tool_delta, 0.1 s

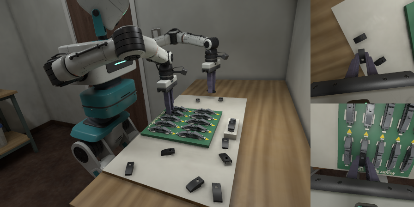R 29 380 827, 0 100 0, -47 0 -88, 21. L 285 361 1008, 0 100 0, -68 0 -73, 20. Base. Camera 426, -5 37 93, 99 12 0

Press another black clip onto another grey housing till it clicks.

R500500501500499500513 L500500500500500500480 B500500500
